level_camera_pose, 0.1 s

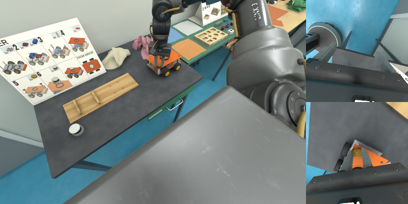R 36 454 544, 0 100 0, -98 0 22, 25. L -558 363 21, 0 100 0, -65 0 76, 110. Base. Head -36 58. Camera 1325, 0 84 54, 100 0 0
R509614386500600500402500522025 L360591255500600500435500576110 B500500500 E500500

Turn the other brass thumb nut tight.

R509614386500600500407500537000
